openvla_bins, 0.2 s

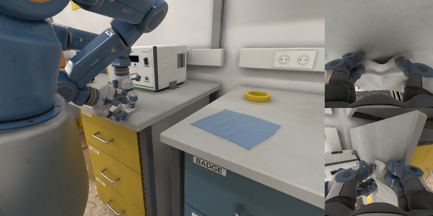R -150 -5 643, 57 24 78, -31 95 -7, 23, tips 0 -24 116, 15 22 117, -16 22 118. L -160 -28 756, 4 94 35, 73 21 -65, 61, tips 0 43 115, 15 -40 117, -15 -41 117. Camera 1135, -4 -94 -35

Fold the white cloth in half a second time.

127 126 127 128 128 128 66 128 128 128 128 128 128 128 128 128 128 128 128 128 128 128 132 128 128 128 128 128 128 128 128 128
